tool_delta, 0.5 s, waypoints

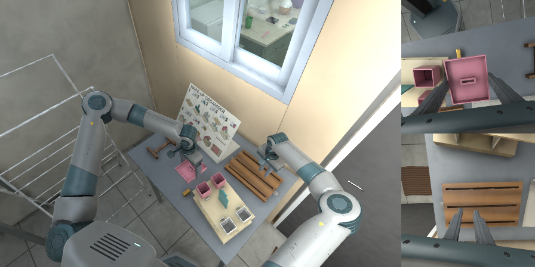R 306 969 511, 0 100 1, -56 0 83, 27. L -62 918 509, 0 100 0, -66 0 75, 99. Base. Camera 1088, -1 79 62, 100 2 0

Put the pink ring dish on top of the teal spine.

R500500500500500500500 L493357389500500509490 B500500500
